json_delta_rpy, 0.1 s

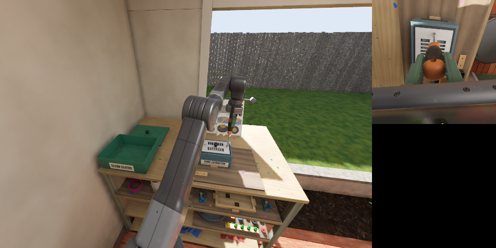R 446 -586 1150, 0 1 -100, -91 41 1, 31. Camera -87 -42 1577, 77 -36 -52, -43 -90 0

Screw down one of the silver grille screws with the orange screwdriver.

{"arm": {"position": {"x": 0.5, "y": 0.4, "z": 0.4}, "rotation": {"roll": 0.0, "pitch": 0.0, "yaw": 12.5}, "grip": 0.19}}
